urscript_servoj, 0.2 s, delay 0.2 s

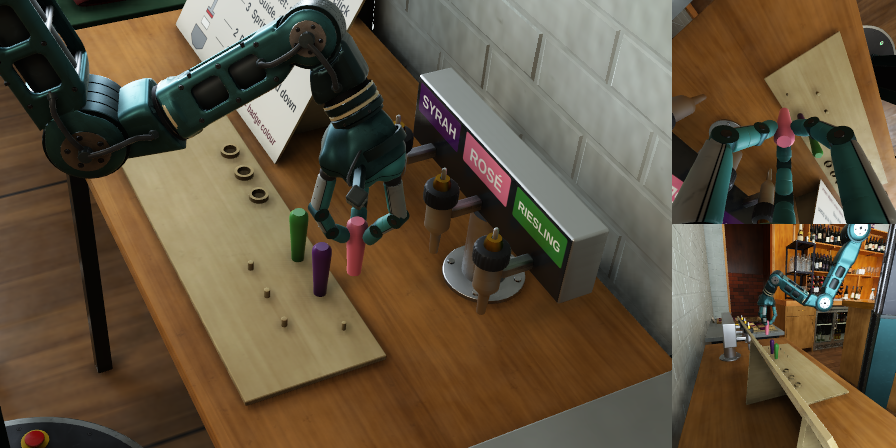R joints -24 15 108 -25 -90 -146, 479 125 172, 0 0 -100, -95 30 0, 18, tips 0 -17 151, 15 9 151, -15 8 151. Torso joints 777. Base. Camera 709 -799 1010, -20 72 -66, 95 30 4
servoj([-0.4128, 0.2606, 1.8829, -0.4323, -1.5730, -2.5552])
rq_move(224)
set_thumb([0.000, -0.017, 0.151])
set_index([0.015, 0.009, 0.151])
set_middle([-0.015, 0.008, 0.151])
set_torso([0.777])
set_base([0.000, 0.000, 0.0000])

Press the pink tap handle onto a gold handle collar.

servoj([-0.4779, 0.5204, 1.8340, -0.4786, -1.7896, -2.6046])
rq_move(250)
set_thumb([0.000, 0.007, 0.137])
set_index([-0.015, -0.009, 0.129])
set_middle([0.015, -0.009, 0.129])
set_base([0.000, 0.000, 0.0001])
